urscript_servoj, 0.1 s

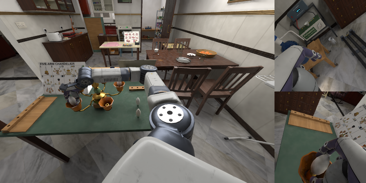R joints 76 61 -74 105 64 -54 48, 616 -244 968, 9 23 -97, 99 8 11, 43, tips 15 18 124, 24 76 126, 6 76 125, -10 40 66, -21 40 59. L joints 129 98 -105 112 65 -83 42, 448 551 1077, 8 4 -100, -86 -50 -9, 96, tips 15 10 124, 24 -101 126, 6 -104 125, -10 -40 66, -22 -39 59. Torso joints 652. Base. Head -63 40. Camera 89 -76 1374, 35 -68 -64, -89 -46 0
servoj([1.3262, 1.0638, -1.2901, 1.8303, 1.1136, -0.9512, 0.8334]) # right
rq_move(141) # right
set_thumb([0.015, 0.018, 0.124]) # right
set_index([0.024, 0.076, 0.126]) # right
set_middle([0.006, 0.076, 0.125]) # right
set_ring([-0.010, 0.040, 0.066]) # right
set_little([-0.021, 0.040, 0.059]) # right
servoj([2.2501, 1.7155, -1.8279, 1.9631, 1.1430, -1.4467, 0.7302]) # left
rq_move(0) # left
set_thumb([0.015, 0.010, 0.124]) # left
set_index([0.024, -0.101, 0.126]) # left
set_middle([0.006, -0.104, 0.125]) # left
set_ring([-0.010, -0.040, 0.066]) # left
set_little([-0.022, -0.039, 0.059]) # left
set_torso([0.652])
set_base([0.000, 0.000, 0.0000])
set_head([-1.0934, 0.6933])

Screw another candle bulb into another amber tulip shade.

servoj([1.3364, 1.0739, -1.2948, 1.7692, 1.2925, -0.8804, 0.5860]) # right
rq_move(165) # right
set_thumb([0.015, 0.023, 0.124]) # right
set_index([0.024, 0.071, 0.126]) # right
set_middle([0.006, 0.072, 0.125]) # right
set_little([-0.021, 0.039, 0.060]) # right
servoj([2.2507, 1.7148, -1.8270, 1.9629, 1.1431, -1.4483, 0.7299]) # left
set_thumb([0.015, 0.011, 0.123]) # left
set_index([0.024, -0.104, 0.125]) # left
set_little([-0.021, -0.039, 0.059]) # left
set_base([0.000, 0.000, -0.0001])
set_head([-1.0921, 0.6933])
